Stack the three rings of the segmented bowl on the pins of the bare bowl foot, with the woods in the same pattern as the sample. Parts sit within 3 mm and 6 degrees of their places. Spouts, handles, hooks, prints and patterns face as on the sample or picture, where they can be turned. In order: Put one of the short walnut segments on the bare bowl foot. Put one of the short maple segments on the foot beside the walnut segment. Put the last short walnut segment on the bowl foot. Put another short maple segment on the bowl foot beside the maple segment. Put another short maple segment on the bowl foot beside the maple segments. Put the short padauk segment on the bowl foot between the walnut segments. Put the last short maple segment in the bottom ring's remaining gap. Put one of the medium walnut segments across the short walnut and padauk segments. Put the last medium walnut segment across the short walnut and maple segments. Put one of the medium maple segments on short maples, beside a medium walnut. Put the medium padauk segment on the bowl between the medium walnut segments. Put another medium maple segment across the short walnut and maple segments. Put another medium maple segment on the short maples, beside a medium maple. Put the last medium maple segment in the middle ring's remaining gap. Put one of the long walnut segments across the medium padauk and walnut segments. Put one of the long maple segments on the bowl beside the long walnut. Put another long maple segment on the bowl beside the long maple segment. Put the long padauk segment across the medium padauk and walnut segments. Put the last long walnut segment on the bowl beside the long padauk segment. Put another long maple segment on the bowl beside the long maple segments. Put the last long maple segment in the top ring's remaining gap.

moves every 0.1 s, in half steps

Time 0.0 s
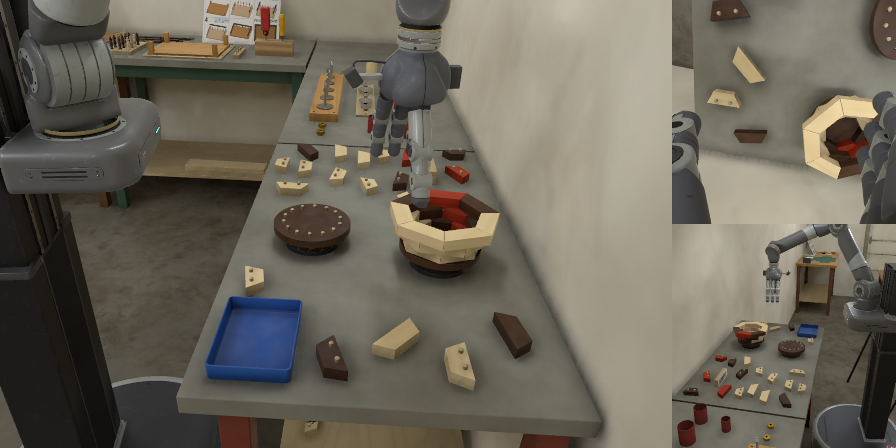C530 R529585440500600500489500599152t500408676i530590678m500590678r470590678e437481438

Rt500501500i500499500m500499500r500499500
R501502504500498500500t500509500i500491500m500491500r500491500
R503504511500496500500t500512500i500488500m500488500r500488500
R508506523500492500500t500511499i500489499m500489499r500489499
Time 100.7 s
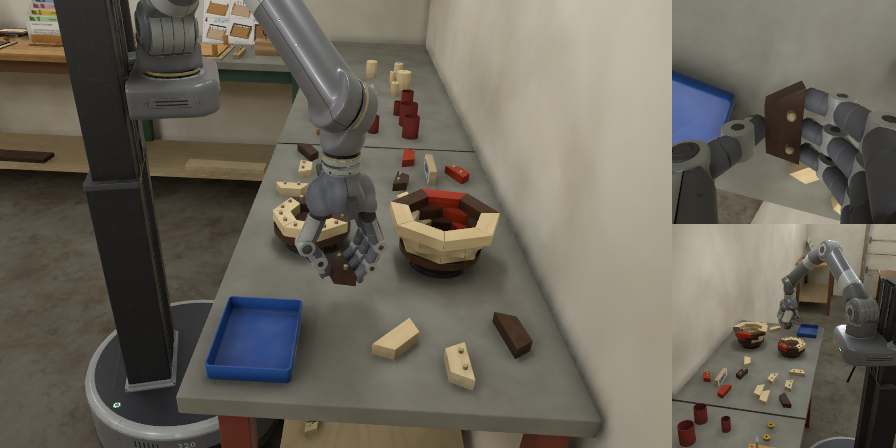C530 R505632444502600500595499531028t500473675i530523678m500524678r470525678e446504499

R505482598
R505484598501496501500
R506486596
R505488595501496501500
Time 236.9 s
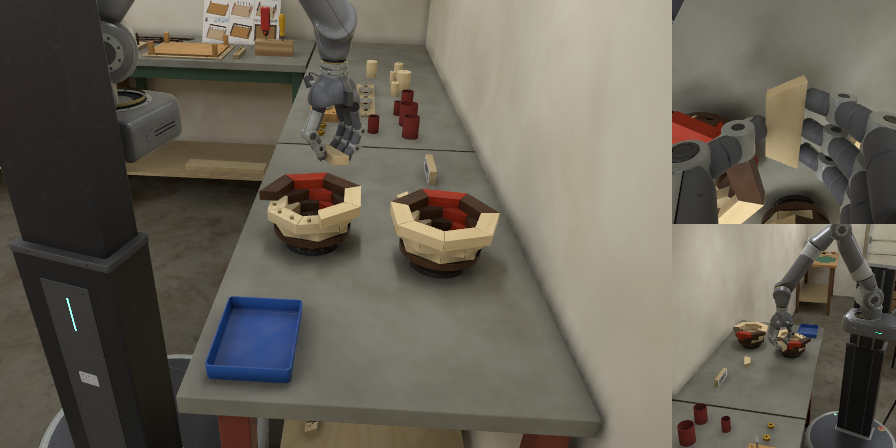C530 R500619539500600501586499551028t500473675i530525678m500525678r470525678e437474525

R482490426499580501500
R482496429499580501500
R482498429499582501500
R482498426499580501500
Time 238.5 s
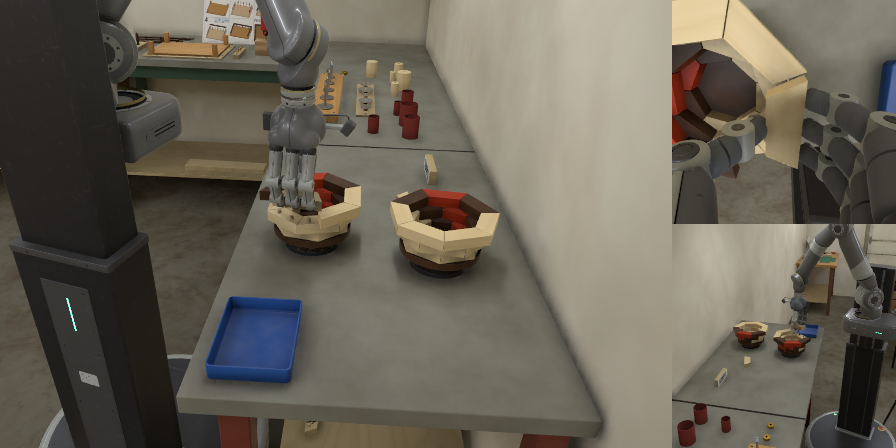C530 R485617478500600501476501403028t500473675i530525678m500525678r470525678e436472518

hold
hold
hold
R499508501496500501500
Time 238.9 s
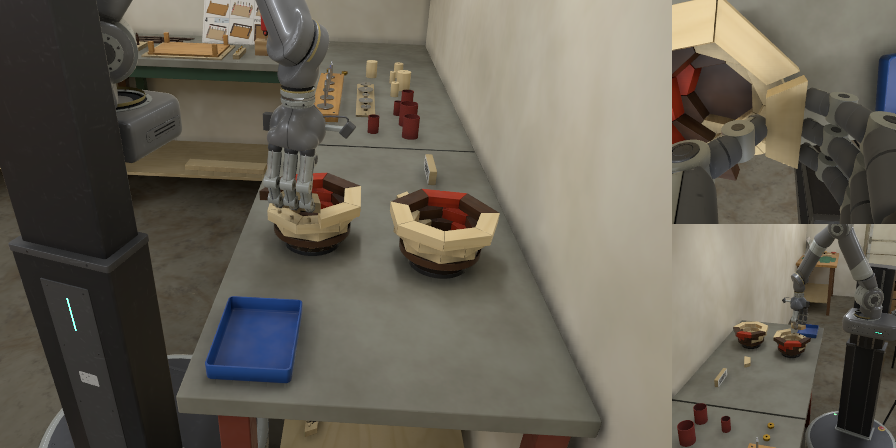C530 R485617478500600500473500404028t500473675i530525678m500525678r470525678e436473518

R499516501493500501500t500525490
R500522503
R500524506
R500520503
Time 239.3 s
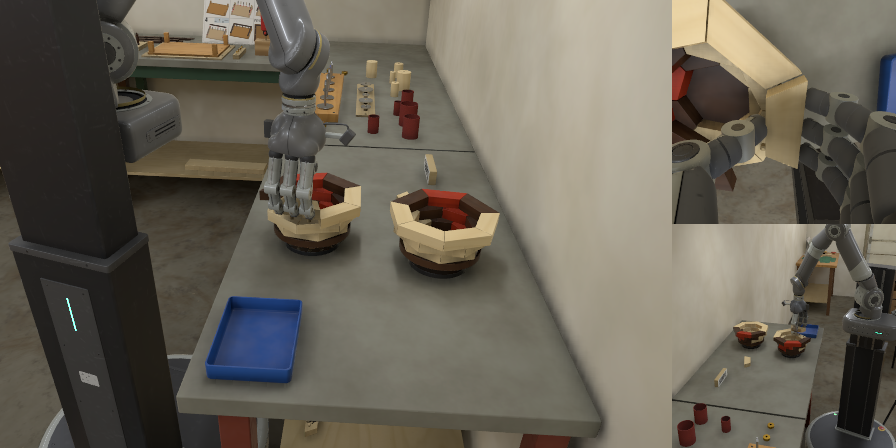C530 R485622478499600497473497404028t500473675i530525678m500525678r470525678e440475520

R500516503
R500514503
R500512503
R500512500
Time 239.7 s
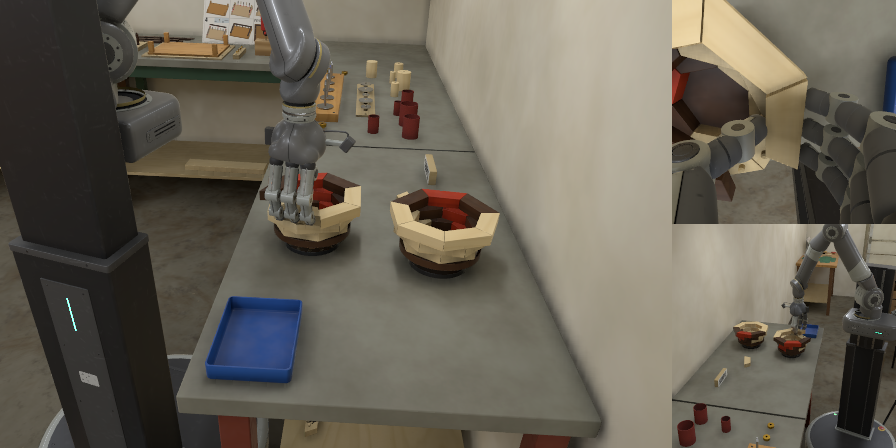C530 R485625479499600497473497404028t500474675i530525678m500525678r470525678e442476520

R499516501
R500518503
R500516503
hold
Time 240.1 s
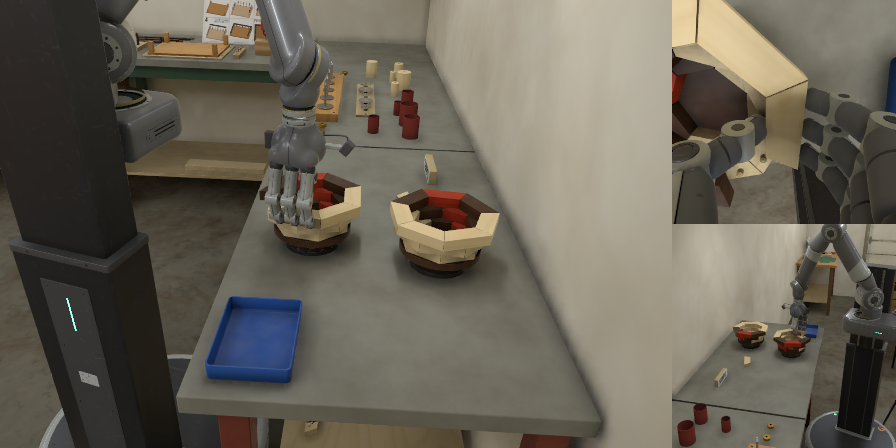C530 R485627479500600497473497404027t500474675i530525678m500525678r470525678e444477520

hold
R500508503
R499502501
hold
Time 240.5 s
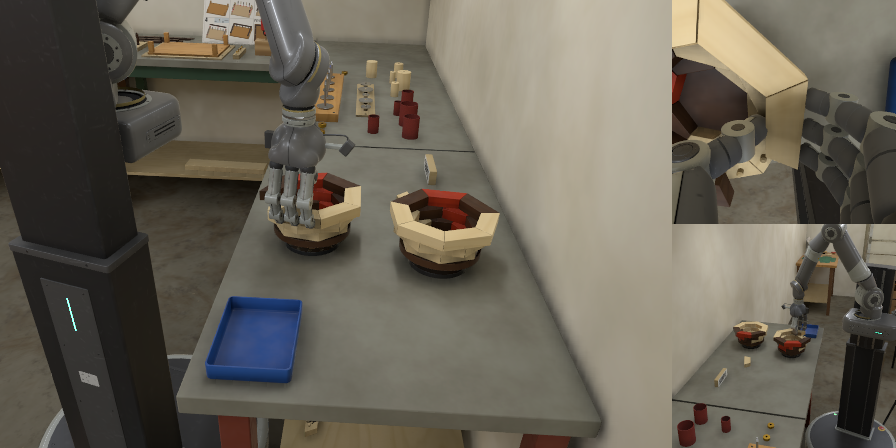C530 R485627479500600497473497404028t500474675i530525678m500525678r470525678e443477520

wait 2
R500502500t500513496i500493498m500493498r500493498
R500500500t500500499i500499500m500499500r500499500
Rt500499500i500501500m500501500r500501500
R500496503t500498500i500503500m500503500r500503500
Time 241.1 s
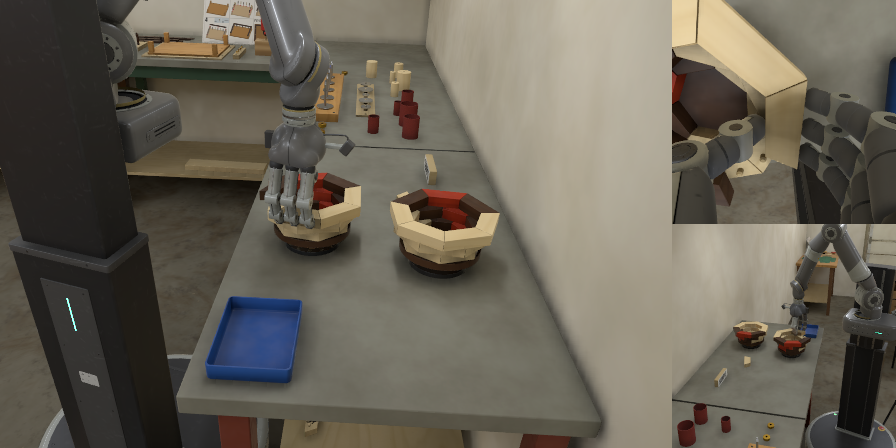C530 R485626479499600497473497404031t500471675i530526678m500526678r470526678e443477520

R501490504500498500500t500497500i500504500m500504500r500504500
R506482506500494500500t500492500i500508500m500509500r500509500
R518472516500484500500t500489501i500512500m500512500r500511500
R532468530500470500500i500512500m500509500
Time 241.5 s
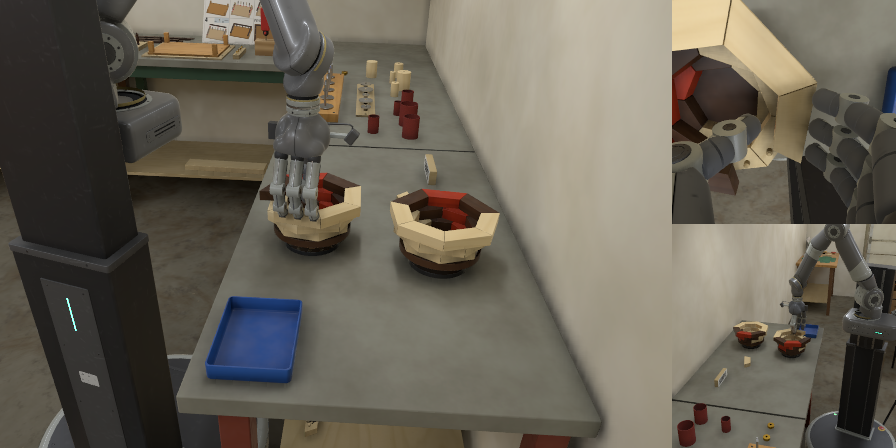C530 R488622481500600497482497402049t500464675i530536678m500536678r470536678e440475521

R547476546500454500500i500505500m500504500
R558488558501444501500t500497500
R565494562501440501500
R567498564500438500500i500499500
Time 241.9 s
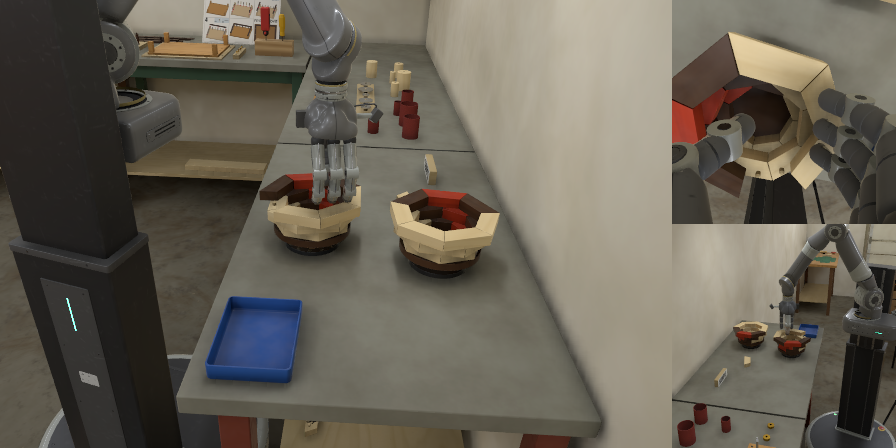C530 R501619494500600497526497403055t500460676i530539678m500539678r470539678e440476524

R565500565501438499500
R564500564503438500500
R564504564503438500500
R565510562501438499500
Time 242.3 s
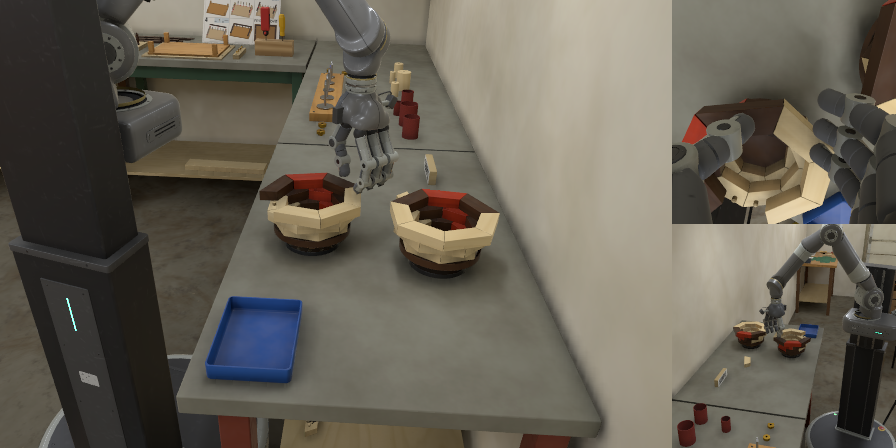C530 R515620509501600499568498427055t500460676i530539678m500539678r470539678e446480526

R564520564500440500500
R564530564501440501500
R565538562503440500500
R565542559501438499500
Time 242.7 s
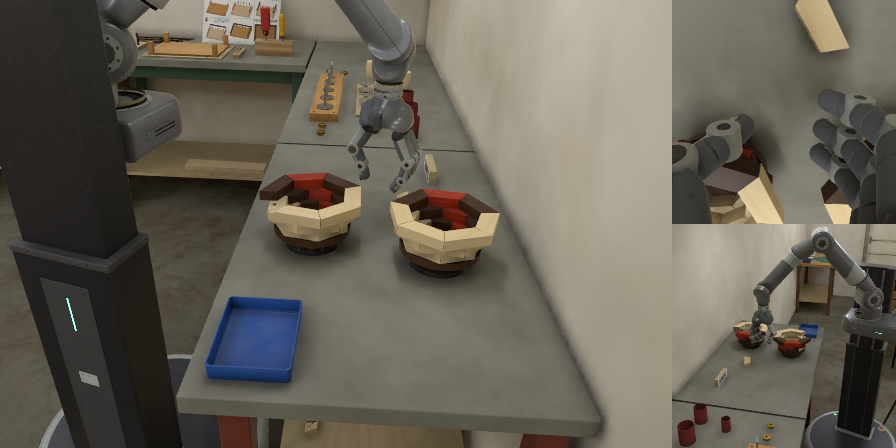C530 R530627523500600499594500467056t500460676i530539678m500539678r470539678e456489528

R564544561501438499500
R562544562501440499500
R558540558501446499500
R550534549500452500500
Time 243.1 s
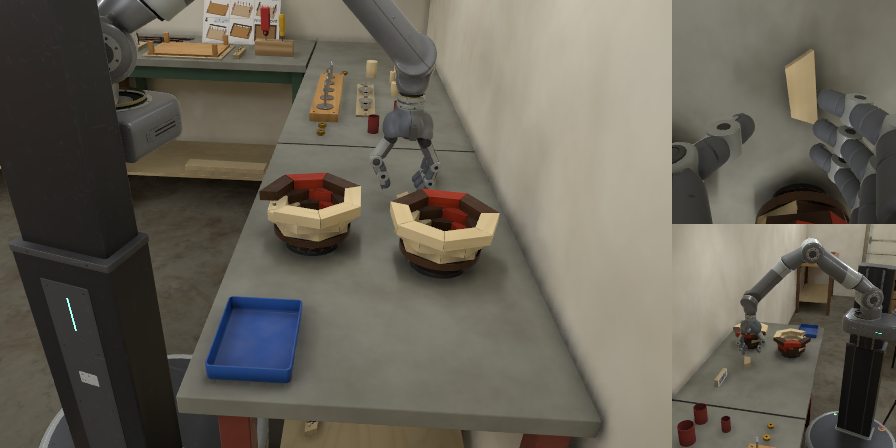C530 R543636536499600500599501511056t500460676i530539678m500539678r470539678e467501530

R535524533500466500500
R521514519501480499500
R508506509
hold
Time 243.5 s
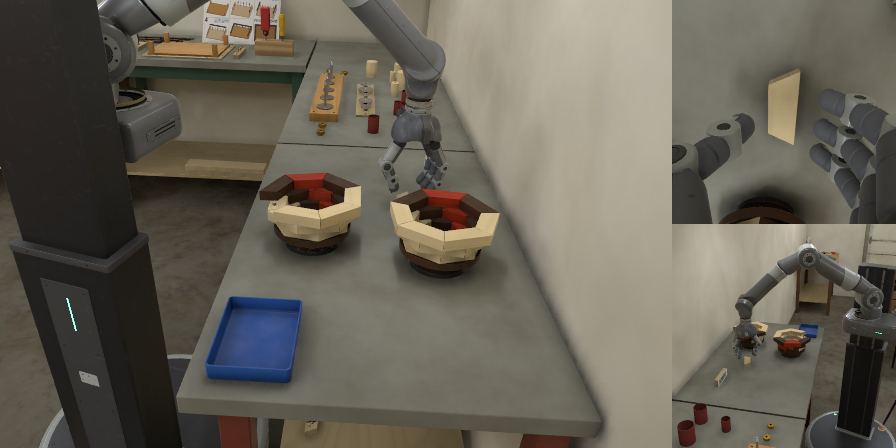C530 R547639540499600500597501524056t500460676i530539678m500539678r470539678e471508531

hold
hold
R500514500t500504500i500496500m500496500r500496500
R500528500t500505500i500495500m500495500r500495500
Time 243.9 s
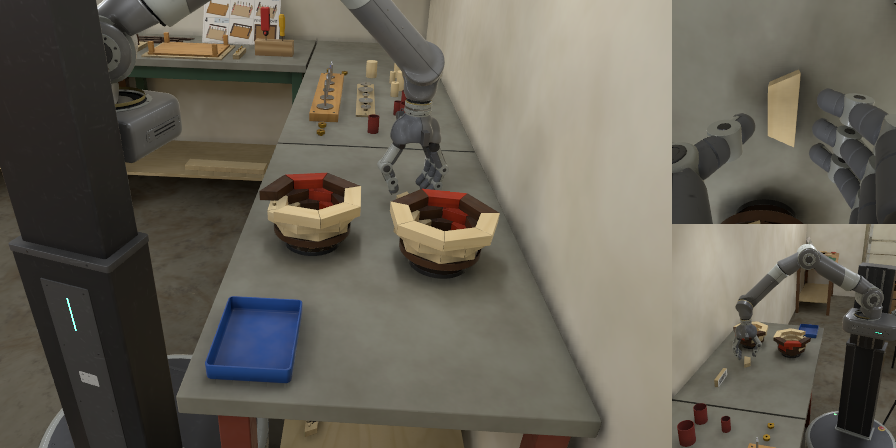C530 R547641540500600500597500524053t500461676i530537678m500537678r470538678e472508531

R500540500500498500500i500495500m500495500r500495500
R500540500t500505500i500495500m500495500r500495500
R500532500t500505500i500495500m500495500r500495500
R499522501t500505500i500495500m500495500r500495500
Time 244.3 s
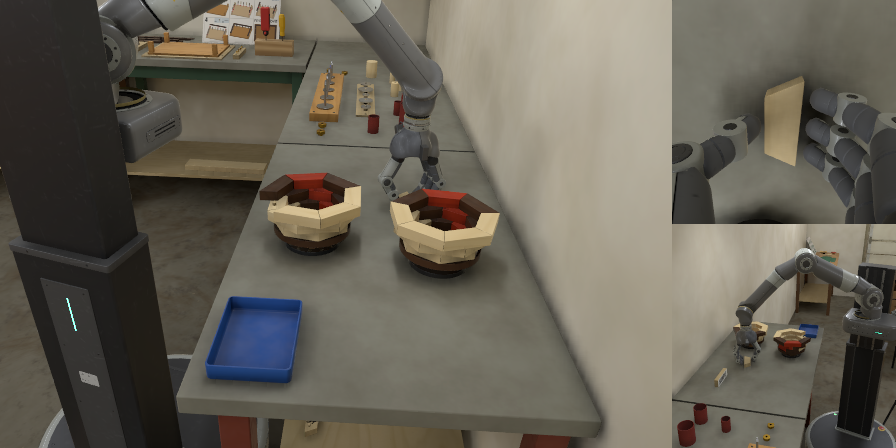C530 R547649540500600500597500525041t500466676i530531678m500531678r470531678e475513531

R499510501t500505500i500495500m500495500r500495500
Rt500505500i500495500m500495500r500495500
Rt500505500i500495500m500495500r500495500
R500500500t500505500i500495500m500495500r500495500
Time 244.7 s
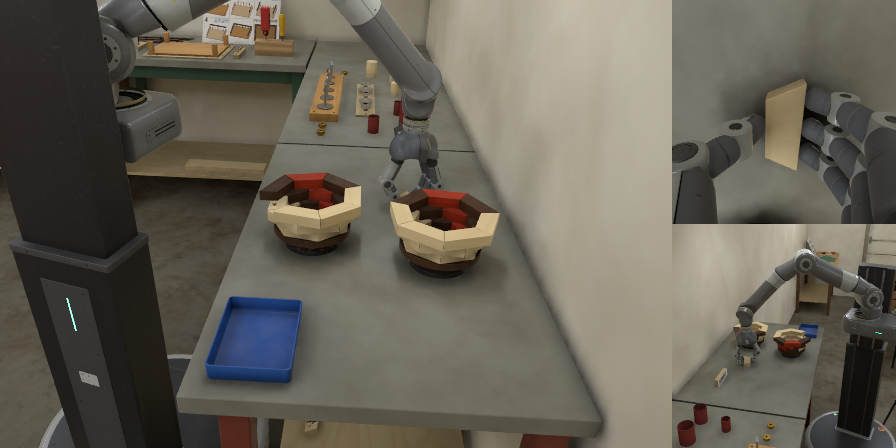C530 R547650541500600500597500525031t500471676i530526678m500526678r470526678e475514531

Rt500499500i500495500m500499500r500495500
R500498500t500505498i500497499m500497499r500497499
R499490499500502500500t500516494i500493497m500492497r500493497
R497478497500504500500t500527490i500489496m500487496r500489496
R486456491500514500500t500528488i500487495m500486495r500487495
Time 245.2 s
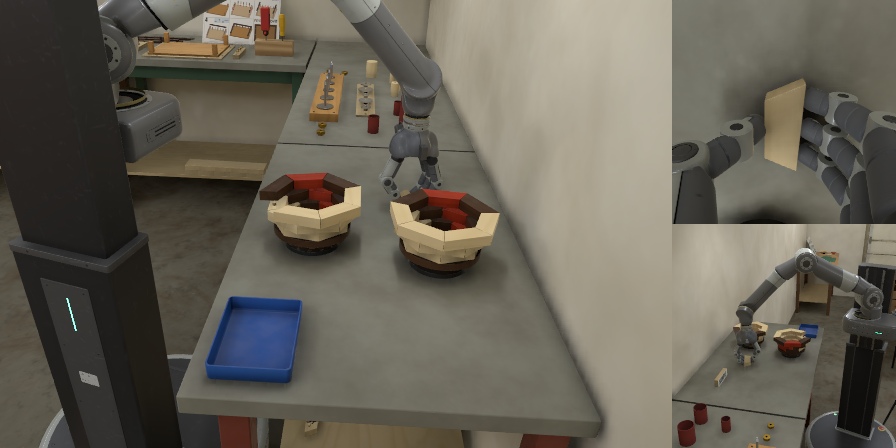C530 R547647540500600500597500523028t500472675i530524678m500524678r470524678e474512531

R472438482500530500500t500527489i500486495r500486495e468444492
R455432471500548500500m500485495
R444436462500562500500
R437438460499570501500
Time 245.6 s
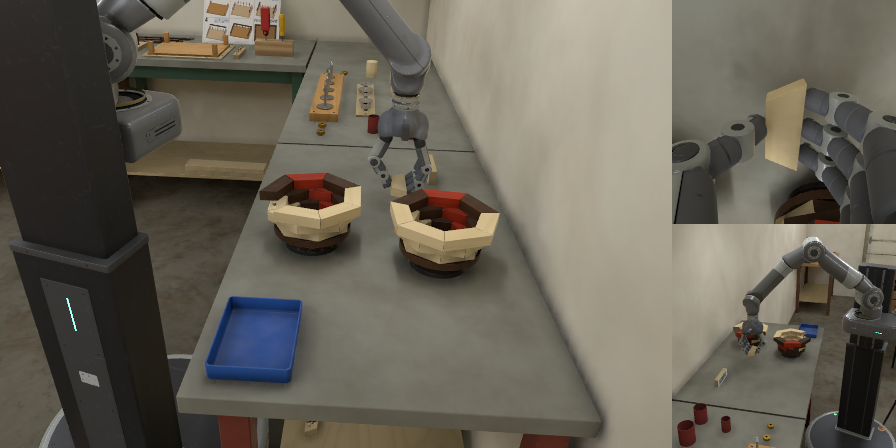C530 R538633534501600500599499489028t500473675i530524678m500524678r470524678e464498530

R433438459500574503500
R434442458500574503500
R434448458500574503500
R434464458499574501500
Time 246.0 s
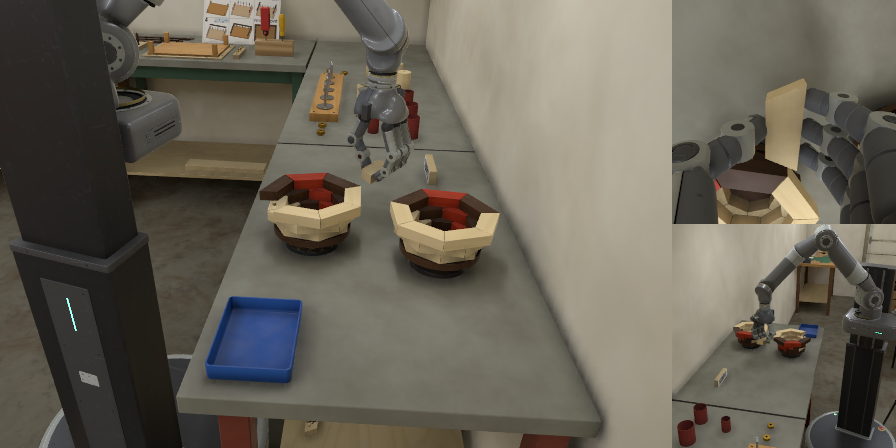C530 R523621525500600501578500437028t500473675i530524678m500524678r470524678e451485531

R434480458499572501500
R434490458500572503500
R436496456500574503500
R434500458499572501500
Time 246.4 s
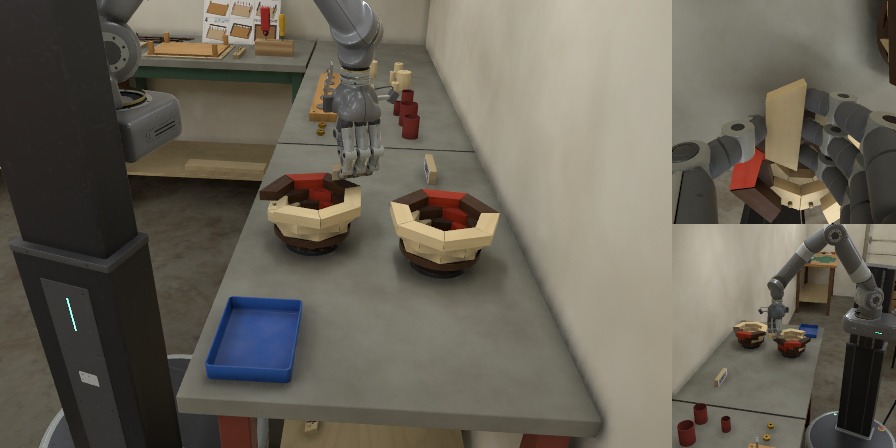C530 R509618515500600501531501405028t500473675i530524678m500524678r470524678e441478531

R434500458499572501500
R434498458500572500500
R434500458500572500500
R434500458499572501500
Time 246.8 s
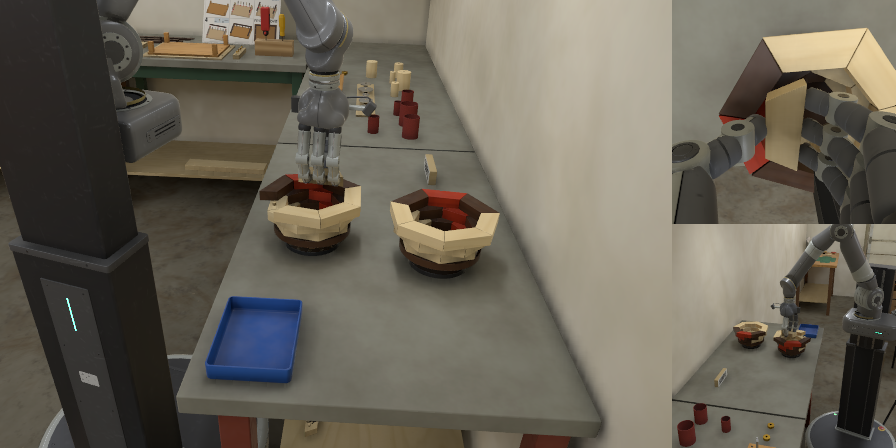C530 R494618506501600501475501403028t500473675i530524678m500524678r470524678e434474531

R436500459499572501500
R436500459499572501500e473486492
R437498458499572501500e475488491
R439498459501568501500e479490495
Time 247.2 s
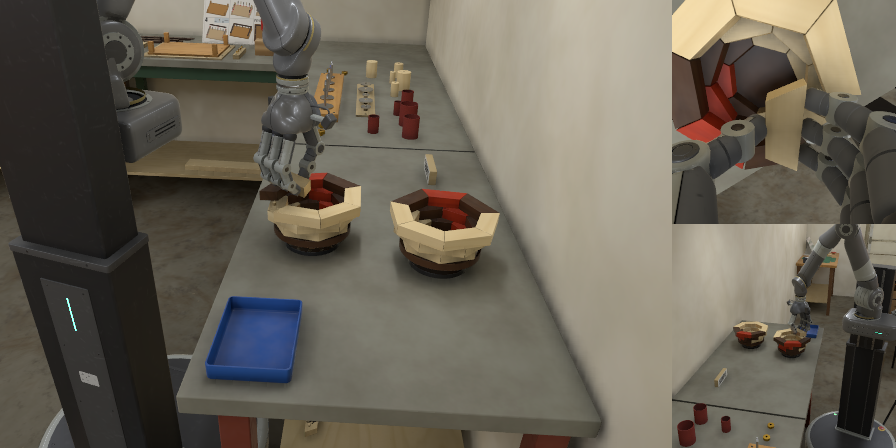C530 R480617496501600500427500432028t500473675i530524678m500524678r470524678e428471529

R446500466500558500500e483494500
R464500477499540501500e490496501
R479500487499524501500
R492500494499510501500
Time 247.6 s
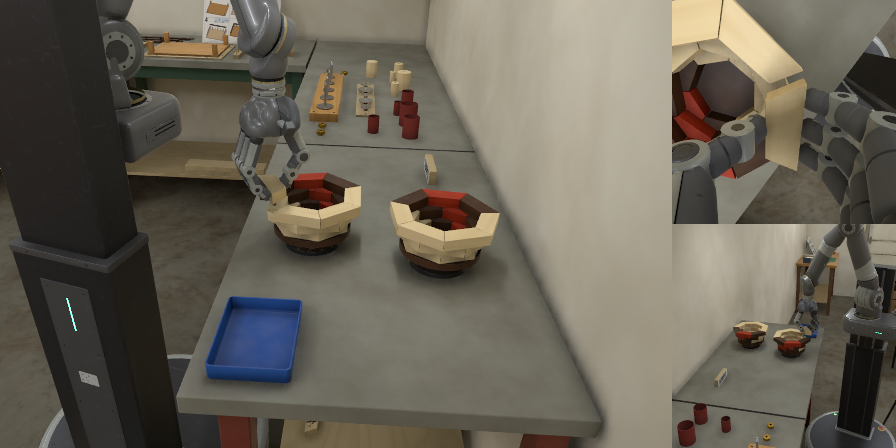C530 R471617490501600500408501460028t500473675i530524678m500524678r470524678e425469529

hold
hold
R500508497498500504500
R499516496497500506500
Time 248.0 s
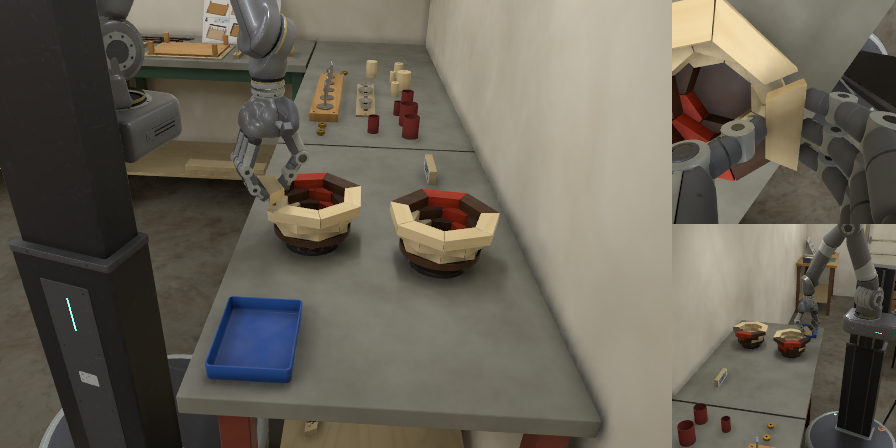C530 R470618490499600499408499461028t500473675i530524678m500524678r470524678e426470530

R500520500
R501520501499500501500
R503516500
R507512502
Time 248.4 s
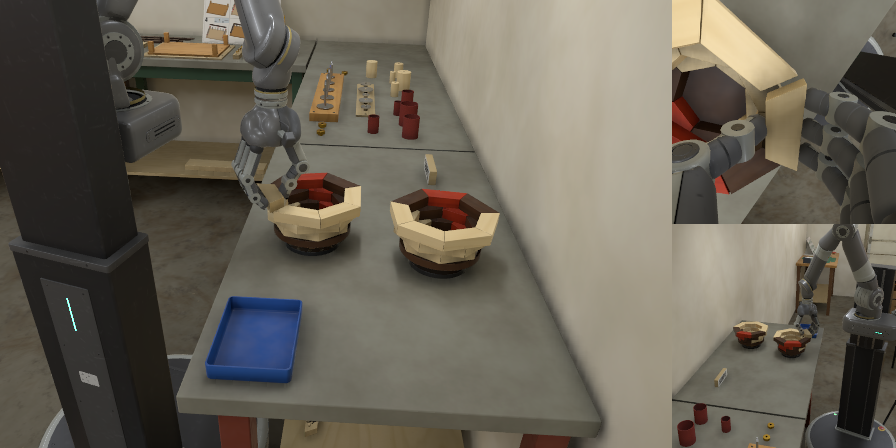C530 R471622490497600498408497461028t500473675i530524678m500524678r470524678e432473532

R507510502
R503508500
R500508500
R499510501
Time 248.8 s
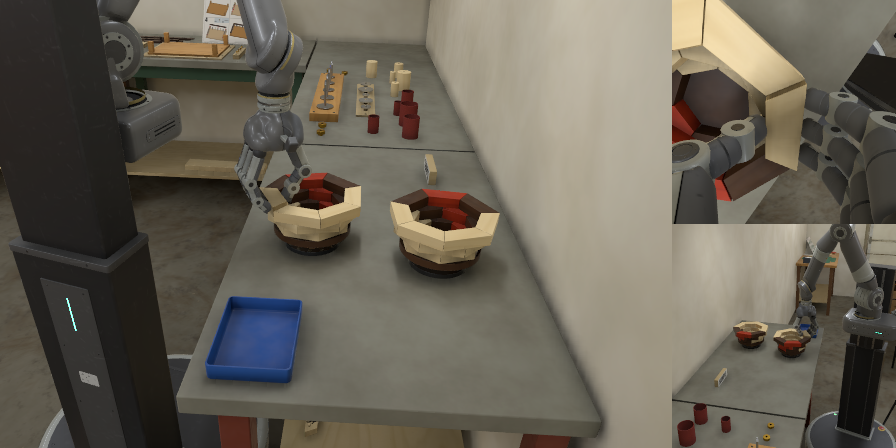C530 R472625490497600498408497461028t500473675i530524678m500524678r470524678e434474532

R499514501
R499516501
R499514501
R500512503
